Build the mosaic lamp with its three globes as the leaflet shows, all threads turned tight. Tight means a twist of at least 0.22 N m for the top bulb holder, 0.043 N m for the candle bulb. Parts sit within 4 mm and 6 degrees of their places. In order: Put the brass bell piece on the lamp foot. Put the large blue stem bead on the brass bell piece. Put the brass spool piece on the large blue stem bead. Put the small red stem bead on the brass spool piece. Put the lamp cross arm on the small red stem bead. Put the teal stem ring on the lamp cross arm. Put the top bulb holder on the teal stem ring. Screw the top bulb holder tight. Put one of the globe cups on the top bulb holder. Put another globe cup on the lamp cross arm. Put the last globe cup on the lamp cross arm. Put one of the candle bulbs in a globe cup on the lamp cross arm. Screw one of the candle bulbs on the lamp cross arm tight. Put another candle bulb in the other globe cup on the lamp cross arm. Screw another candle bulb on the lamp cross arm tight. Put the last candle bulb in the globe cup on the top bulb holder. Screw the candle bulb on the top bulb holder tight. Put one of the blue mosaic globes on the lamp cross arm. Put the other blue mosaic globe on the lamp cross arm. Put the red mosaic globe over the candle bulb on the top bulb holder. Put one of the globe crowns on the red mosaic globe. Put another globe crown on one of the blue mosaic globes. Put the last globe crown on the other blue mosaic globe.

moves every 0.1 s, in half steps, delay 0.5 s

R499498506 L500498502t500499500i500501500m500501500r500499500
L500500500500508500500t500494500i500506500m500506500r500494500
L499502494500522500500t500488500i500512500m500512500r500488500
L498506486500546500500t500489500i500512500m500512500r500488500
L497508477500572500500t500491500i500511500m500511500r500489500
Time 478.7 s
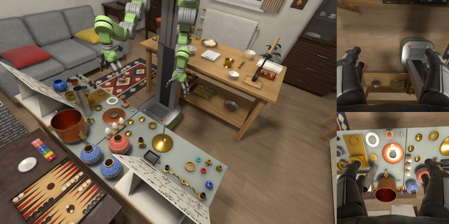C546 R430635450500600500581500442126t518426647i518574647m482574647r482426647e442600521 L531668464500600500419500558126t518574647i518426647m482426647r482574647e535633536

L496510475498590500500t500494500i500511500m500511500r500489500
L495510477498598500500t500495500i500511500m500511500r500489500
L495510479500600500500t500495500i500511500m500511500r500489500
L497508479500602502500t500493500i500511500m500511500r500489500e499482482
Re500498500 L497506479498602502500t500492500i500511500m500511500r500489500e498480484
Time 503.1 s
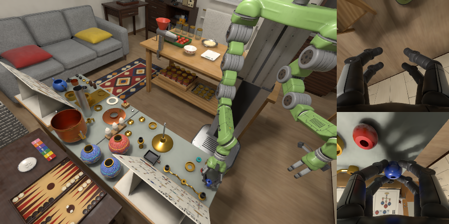C546 R573709329479584450592500462018t519484646i518518646m482515645r482486645e598642434 L677675332500600500592500539042t518529646i518471647m482471647r482529647e685627408

R424418574500532500500r500515494
R424420576500540500500
R424424578502542500500
R421428579502544500500
R419432583502544500500
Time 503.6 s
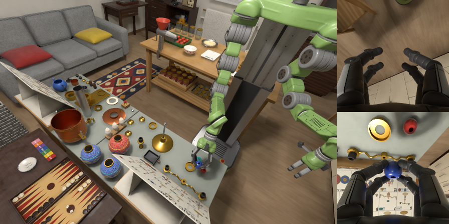C546 R554686346476584451589500455017t519485646i518517646m482515645r482487645e593650449 L677675333500600500592500539042t518529646i518471647m482471647r482529647e685627408

R418440587502542500500
R416448588502536502500
R420464587500526502500
R427478584500514500500
R443490568502506500500
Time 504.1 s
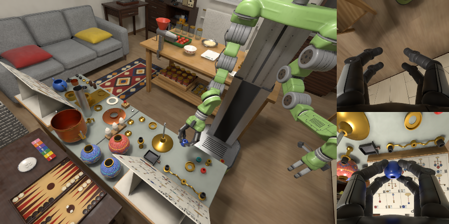C546 R535669364462584461570499429017t519485646i518517646m482515645r482487645e590650451 L677675333500600500592500539042t518529646i518471647m482471647r482529647e685627408

R460500549
R480502525
Rt499513494i501481492m501485494r501514495
hold
hold
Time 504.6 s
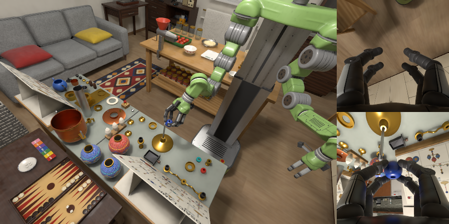C546 R515659386454584471553499415017t519485646i518517646m482515645r482487645e584649455 L677675333500600500592500539042t518529646i518471647m482471647r482529647e685627408

hold
R502510502
R504524501
R504532501
R502536502
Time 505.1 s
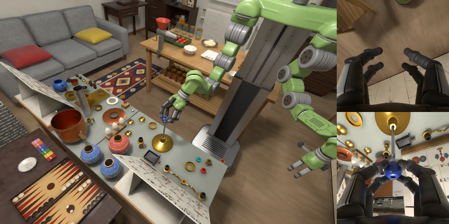C546 R511660390453584472552500415017t519485646i518517646m482515645r482487645e582650458 L677675333500600500592500539042t518529646i518471647m482471647r482529647e685627408

R502546502
R502556502i501481492m501485494r501514494
R502560502i501481492m501485494r501514494
R502560502i501481492m501485494r501514494
R502560502t498514494i501481492m501485494r501514494
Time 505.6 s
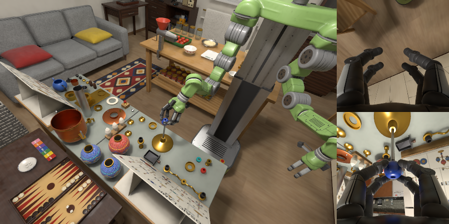C546 R512665390453584472552500415017t519485646i518517646m482515645r482487645e583651459 L677675333500600500592500539042t518529646i518471647m482471647r482529647e685627408

R502560502i501481492m501485494r501514494
R500560502i501481492m501485494r501513495
R502558502t499514494i501481492m501485494r501513495
R502548500i501481492m501485494r502513495
R502536500i501481492m502485494r502513495
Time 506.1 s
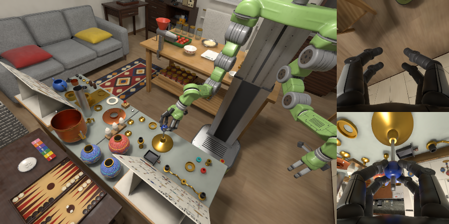C546 R512680390453584472552500415017t519485646i518517646m482515645r482487645e587654463 L677675333500600500592500539042t518529646i518471647m482471647r482529647e685627408

R500526502i501481492m502485494r502513495
R502522502i502481492m502485494r502513495
Ri502481492m502485494r502513495
R502504500i502481492m502485494r502513495
Ri502481492m502485494r502513495
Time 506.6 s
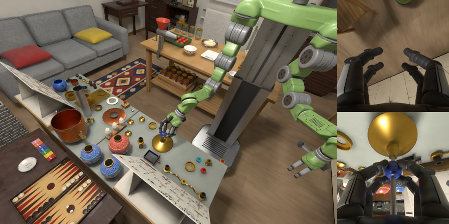C546 R512696390453584472552500415017t519485646i518517646m482515645r482487645e590655466 L677675333500600500592500539042t518529646i518471647m482471647r482529647e685627408

Ri502481492m502485494r502513495
R500502502500500498500t499511496i501486495m501488496r501510497
R500500502t500504499i500495499m500496499r500503499
Rt500499500i500501500m500501500r500499500
R502500502t500499500i500501500r500499500
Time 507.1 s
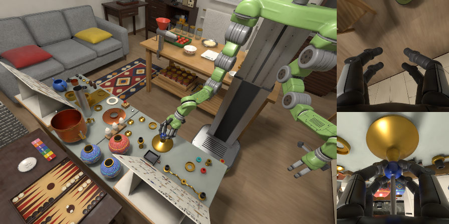C546 R512698390453584472552500415016t519485646i518517646m482515645r482487645e590656467 L677675333500600500592500539042t518529646i518471647m482471647r482529647e685627408

Rt500498500i500502500m500502500r500498500
R503494505t500498500i500502500m500502500r500498500
R507488507t499494500i500506500m500506500r500492500
R511484508t499489500i500510500m500511500r500487500
R517480509t499492500i500507500m500509500r500489500
R534476513t500496500i500503500r500494500
R556474515
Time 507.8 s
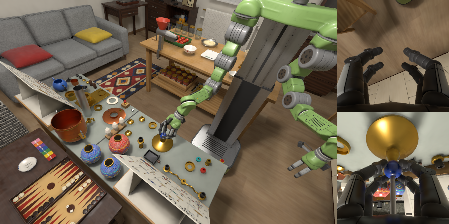C546 R512698390454584472552500415021t519482646i518519646m482517646r482485646e590656467 L677675333500600500592500539042t518529646i518471647m482471647r482529647e684627408

R581478502500496500500
R599486487500490502500t500502500i500498500m500498501r500501501
R612496468498476502500i500497500m500497500r500502500
R616506453498462502500t500507498i500490498m500491498r500509498
R616514443498452502500t500502500i500499500m500498500r500502500
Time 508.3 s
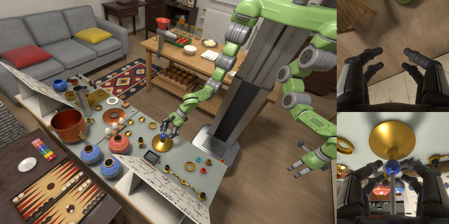C546 R516694392454584472552500415040t518472647i518528646m482527646r482472646e593657469 L677675333500600500592500539042t518529646i518471647m482471647r482529647e685627408

R612518438495446503500t500499501m500501501
R613520436494446501500t500497501m500504501
R611522436496450501500
R603522437496464499500m500501500
R594520441496476499500
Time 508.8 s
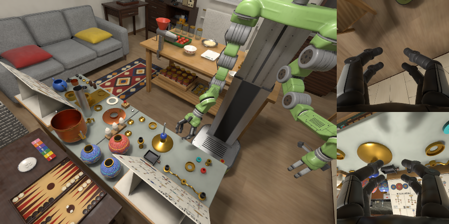C546 R542692387458583464565500424033t518475646i518524646m482524646r482475646e601658476 L677675333500600500592500539042t518529646i518471647m482471647r482529647e684627408

R574516452
R551510467
R525506483
hold
hold
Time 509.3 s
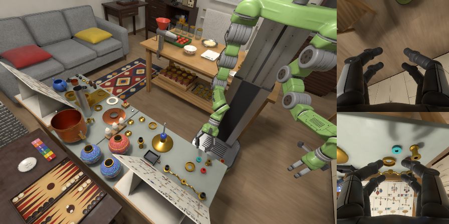C546 R571697370474581448590501456035t518474647i518525646m482525646r482475646e604659477 L677675333500600500592500539042t518529646i518471647m482471647r482529647e684627408

R499498504
R500500500
R495514491
R491528482
R489538478500498498500
